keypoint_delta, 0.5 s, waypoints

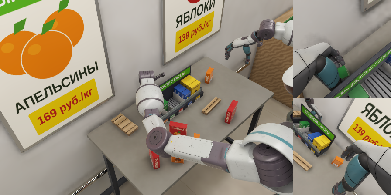R 492 1066 1377, 0 100 0, -85 0 53, 97, tips 21 -1 153, 34 117 155, 9 117 155. L -33 1266 1285, 25 96 -10, 45 -20 -87, 48, tips 21 -23 153, 34 -92 155, 9 -92 155. Base. Camera 1338, -4 70 71, 100 5 0

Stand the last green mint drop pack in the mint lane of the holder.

R500499501501500500500501497t500500500i500501500m500500500 L500500500493504512506498487t500491500i500509500m500509500 B500500500
